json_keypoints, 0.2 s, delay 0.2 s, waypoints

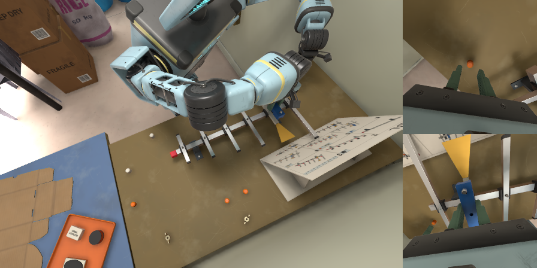R 489 -4 146, 0 0 -100, -50 -87 0, 27. L 486 245 64, 0 0 -100, 17 -99 0, 36. Base. Camera 539 -465 779, -31 28 -91, 80 59 -9
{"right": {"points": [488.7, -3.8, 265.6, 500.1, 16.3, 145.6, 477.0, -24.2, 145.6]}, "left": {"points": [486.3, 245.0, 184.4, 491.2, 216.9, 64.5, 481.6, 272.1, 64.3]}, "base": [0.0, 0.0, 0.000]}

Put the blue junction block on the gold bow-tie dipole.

{"right": {"points": [487.7, -3.7, 261.6, 492.5, 4.9, 141.6, 482.7, -12.5, 141.6]}, "left": {"points": [485.7, 244.1, 184.7, 491.0, 216.9, 64.6, 481.5, 272.2, 64.8]}}
